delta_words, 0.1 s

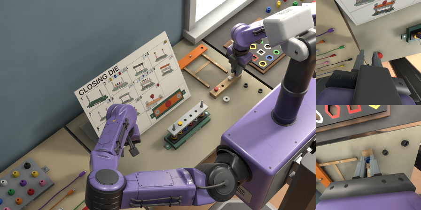R 287 1449 1201, 0 100 0, 69 0 -73, 14. L -138 1364 784, 0 100 0, 97 0 24, 26. Base. Camera 1496, -2 81 58, 100 2 0

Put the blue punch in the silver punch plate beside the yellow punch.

R left 4 up 39 near 3 close 14 L right 0 B500500500
